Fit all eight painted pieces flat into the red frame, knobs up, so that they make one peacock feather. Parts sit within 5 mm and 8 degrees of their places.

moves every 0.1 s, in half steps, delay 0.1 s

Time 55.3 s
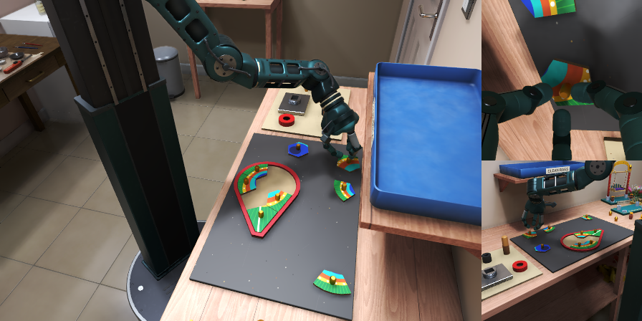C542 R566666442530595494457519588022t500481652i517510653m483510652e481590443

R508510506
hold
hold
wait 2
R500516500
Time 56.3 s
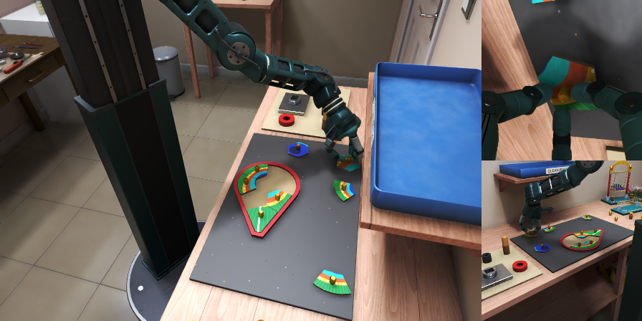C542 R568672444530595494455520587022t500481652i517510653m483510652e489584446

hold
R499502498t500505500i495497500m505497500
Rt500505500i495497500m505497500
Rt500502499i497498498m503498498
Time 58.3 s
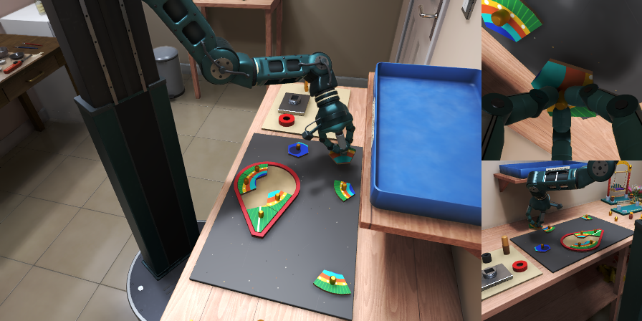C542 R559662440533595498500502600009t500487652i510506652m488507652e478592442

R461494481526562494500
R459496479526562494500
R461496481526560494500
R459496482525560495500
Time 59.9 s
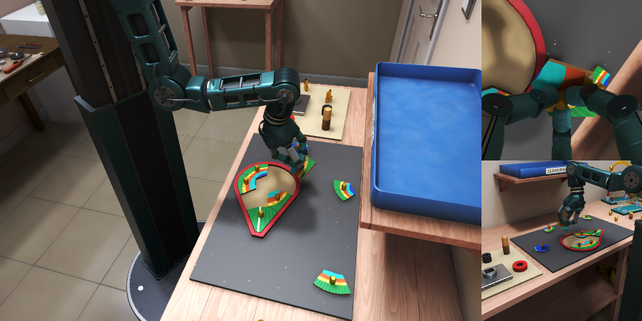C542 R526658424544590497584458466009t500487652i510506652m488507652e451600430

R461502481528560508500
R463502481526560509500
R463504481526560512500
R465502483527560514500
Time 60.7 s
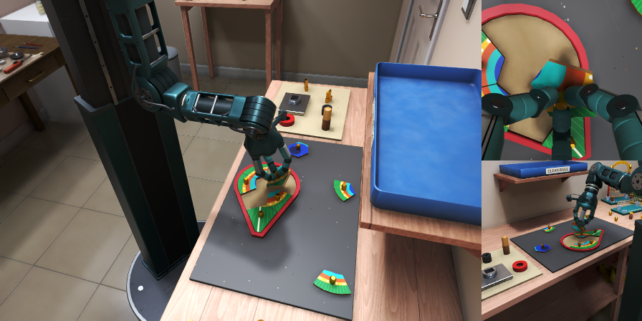C542 R510659416526596502527494404009t500487652i510506652m488507652e442601431

R471506480521554532500
R469508482521554532500
R472510482518552532500
R474512485516546531500
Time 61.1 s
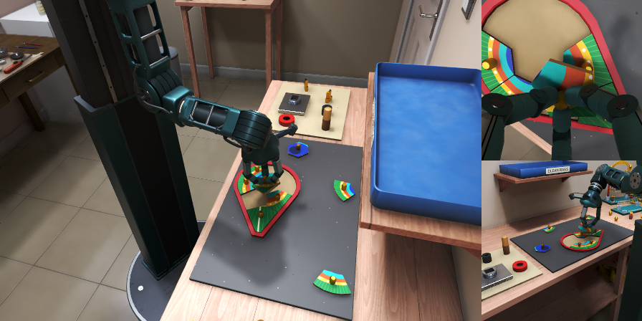C542 R503660413507599511487512401009t500487652i510506652m488507652e444601429

R478522487512538527500
R484534490509530521500
R489536493506518513500
R495530497504510507500
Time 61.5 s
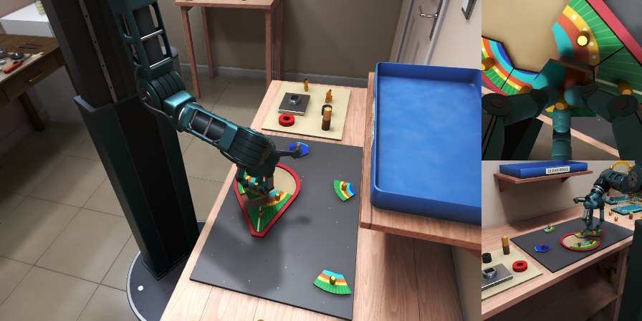C542 R499665410493598520457515411009t500487652i510506652m488507652e447601426

R496518498m515490490
R499506498
hold
hold
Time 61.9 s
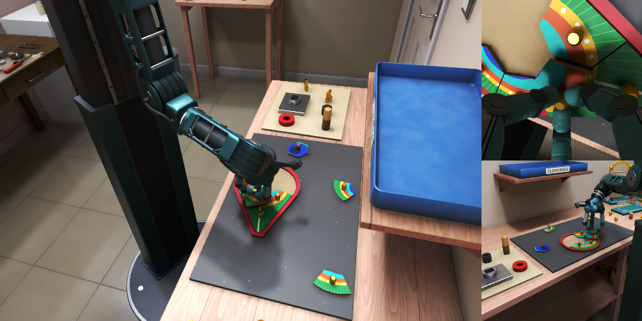C542 R498669410490597523453515413009t500487652i510506652m489507652e448600425

R500506503501498502500
R500512503
R500512500501498502500m515490490
R500510500m515490490
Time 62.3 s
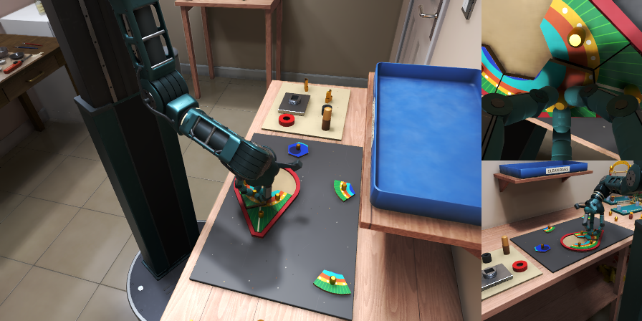C542 R497671410489597523454516413009t500487652i510506652m489507652e448600425

R500510500m515490490
R497508500t500509496i489494494m512492493
R497506500t500503499i496498498m504497498
Rt500499500i501500500m499500500
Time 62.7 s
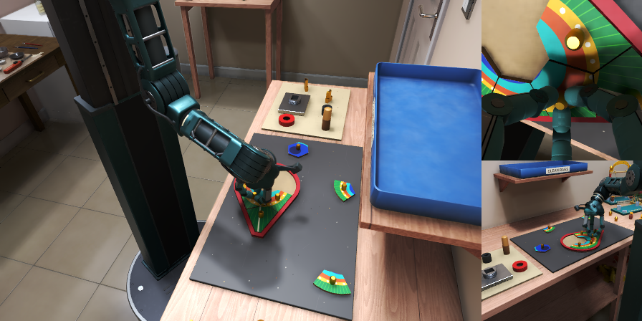C542 R497672410489597523454516413009t500487652i511506652m488507652e449600424

R500500500t500499500
R500496500t500498500i501501500m499501500
Rt500498499i502501499m498501499
Rt500497499i503502499m497502499
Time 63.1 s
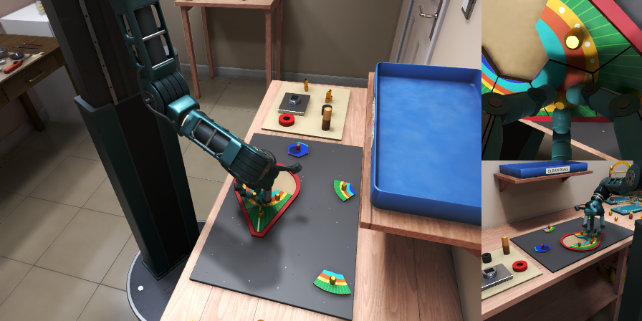C542 R497672410489597523454516413014t500485652i512507653m486508652e449600424

Rt500498500i503502500m498501500
Rt500498501i503502501
R500498500m499501501
R500490500
R500478500t500499500
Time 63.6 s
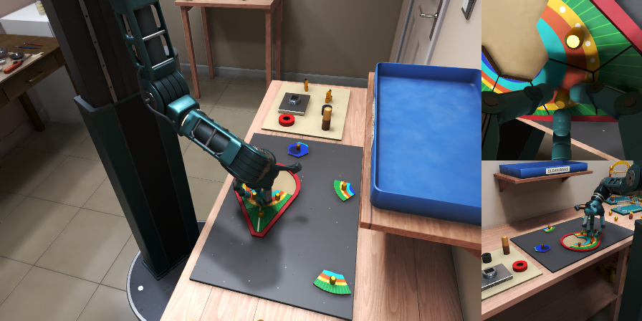C542 R497672410489597523454516413020t500482652i516509652m484509652e449600424

R500470500
R502468496499502498500
R507480489494508492500
R513494478487516487500
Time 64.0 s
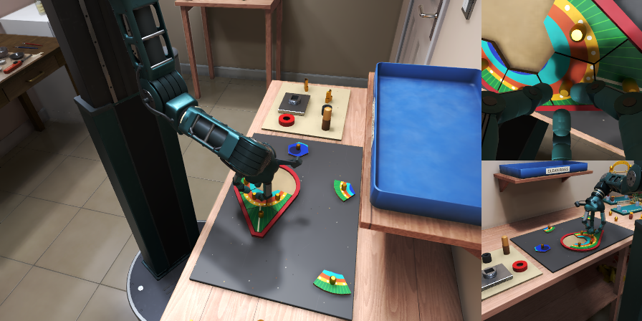C542 R497667410490597523454516413021t500481652i516509653m484509652e448600425

R520504465480526483500
R529504450474534478500
R537500438471540475500
R542496429474546475500
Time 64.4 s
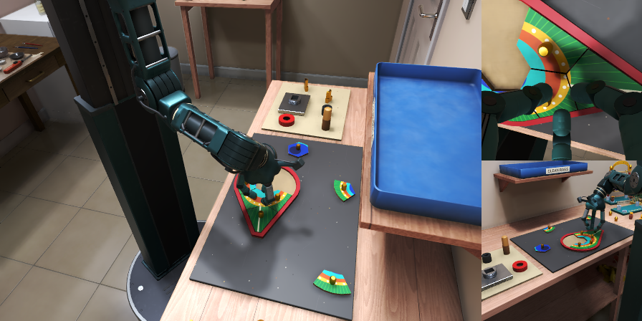C542 R502666403504599511441511420021t500481652i516509653m484509652e443601429

R548496421478550477500
R552498415483552480500
R555498413492552484500
R556500411500552487500
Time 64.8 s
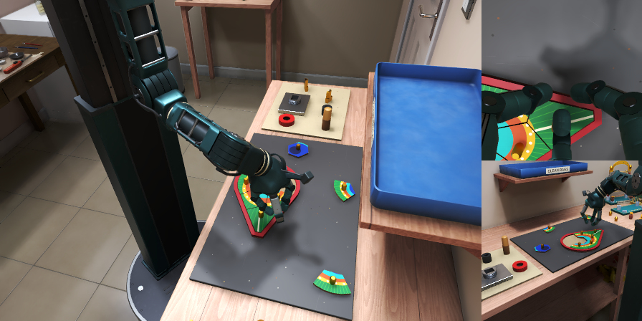C542 R512666386520598491419511443021t500481652i516509653m484509652e442601430

R556500411505552491500
R556500411506552492500
R556500411508552494500
R556500414506550495500
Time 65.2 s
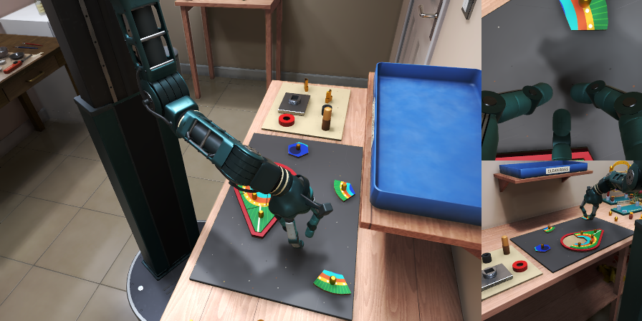C542 R523666368522596485405518477021t500481652i516509653m484509652e451600420

R551498424503546495500
R543500436501538494500
R530506454499528496500
R518510472497518497500
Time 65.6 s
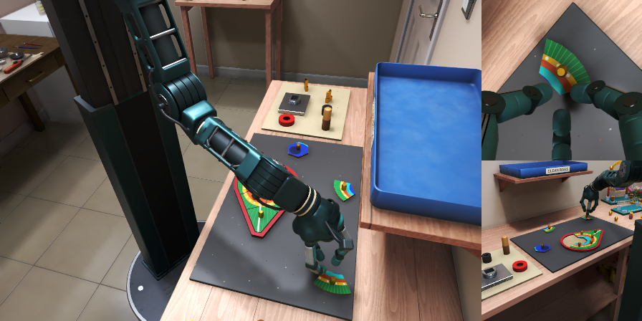C542 R534666352520596482403522509021t500481652i516509653m484509652e461596410

R507508489
hold
hold
R501514502499500498500
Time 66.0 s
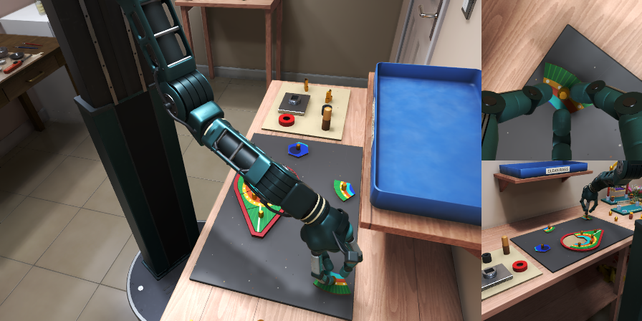C542 R536667348520596479404524517021t500481652i516509653m484509652e464594407

R503528500
R504532499
R502524499t500502500i497499500m502499500
R500514500t500505500i495497500m504498500
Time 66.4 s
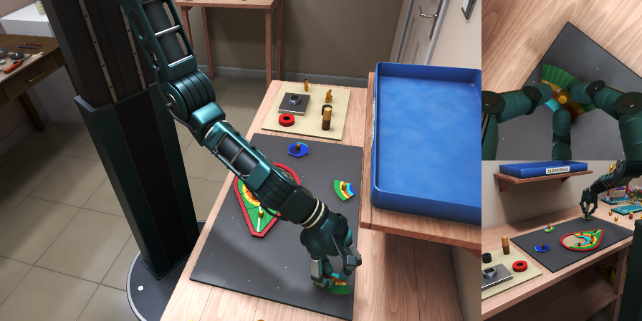C542 R537672348521595479404524517021t500481652i516509653m484509652e466593406

R497508500m504497500
R500504500t500505500i495497500m504497500
Rt500505500i495497500m505497500
Rt500502499i496498498m503498498
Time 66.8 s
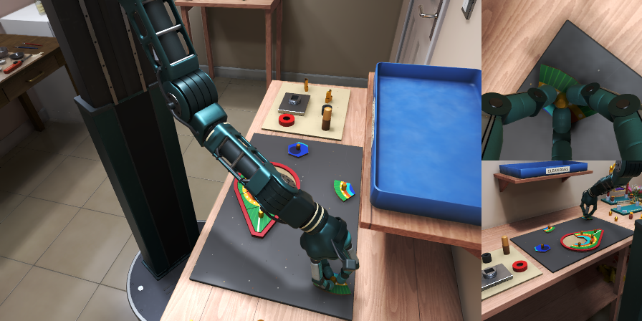C542 R537674348521595478405525517012t500485653i512507653m487507653e467592405

Rt500506496i490494493m509495494
Rt500511493i484491489m515491490
Rt500512493i484491489m516491490
R500498500
